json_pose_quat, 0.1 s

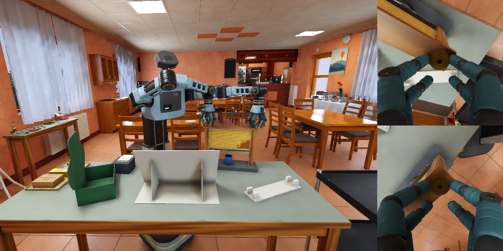R 367 113 304, 0 0 -100, -98 18 0, 26, tips 19 -21 131, 19 21 131, -19 20 131, -19 -20 131. L 637 265 303, 0 0 -100, 44 90 0, 25, tips 18 19 131, 19 -22 131, -19 -19 131, -19 22 131. Base. Camera 1137 -830 590, -69 68 -24, 70 71 -2
{"right": {"position": [0.367, 0.113, 0.304], "rotation": [0.000, 0.639, -0.770, 0.002], "gripper": 0.026, "thumb": [0.019, -0.021, 0.131], "index": [0.019, 0.021, 0.131], "middle": [-0.019, 0.020, 0.131], "ring": [-0.019, -0.020, 0.131]}, "left": {"position": [0.637, 0.265, 0.303], "rotation": [0.001, 0.226, 0.974, -0.002], "gripper": 0.025, "thumb": [0.018, 0.019, 0.131], "index": [0.019, -0.022, 0.131], "middle": [-0.019, -0.019, 0.131], "ring": [-0.019, 0.022, 0.131]}, "base": [0.000, 0.000, 0.000]}

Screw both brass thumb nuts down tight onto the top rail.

{"right": {"gripper": 0.022, "thumb": [0.019, -0.022, 0.131], "index": [0.019, 0.017, 0.131], "middle": [-0.019, 0.016, 0.131], "ring": [-0.019, -0.016, 0.131]}, "left": {"gripper": 0.023, "thumb": [0.018, 0.021, 0.131], "index": [0.019, -0.017, 0.131], "middle": [-0.019, -0.016, 0.131], "ring": [-0.019, 0.017, 0.131]}}
